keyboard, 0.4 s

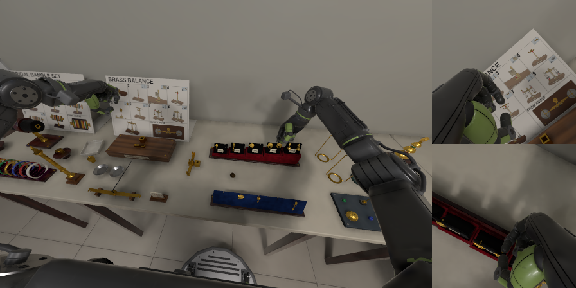R 278 459 424, -36 70 -61, 5 67 74, 0, tips 18 35 106, 19 54 108, 6 44 71, -10 40 63, -21 40 57. L -355 283 442, 11 93 36, -27 37 -89, 6, tips 18 -32 106, 18 -63 108, 6 -43 74, -10 -40 66, -22 -40 59. Base. Camera 553, 0 73 68, 100 0 0

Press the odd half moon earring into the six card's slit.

R> f2 s1
